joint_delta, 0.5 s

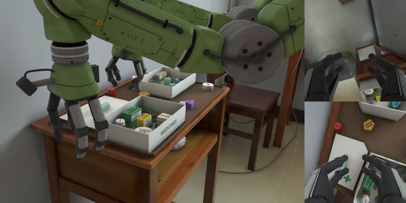R joints -32 9 39 60 123 123 -33, 544 23 110, 24 -14 -96, -92 -35 -18, 33, tips 18 -25 147, 18 25 147, -18 25 147, -18 -25 147. L joints 34 -24 67 70 120 148 -114, 388 403 129, 0 -1 -100, 94 -34 1, 64, tips 18 40 147, 18 -40 147, -18 -40 146, -18 40 146. Torso joints 698. Base. Camera 30 767 405, 45 -81 -37, -87 -49 2

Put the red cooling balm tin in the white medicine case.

R547653377341419296431499t500500500i500500500m500500500r500500500 L498500501499497501501500t500500500m500500500r500500500 B500500500
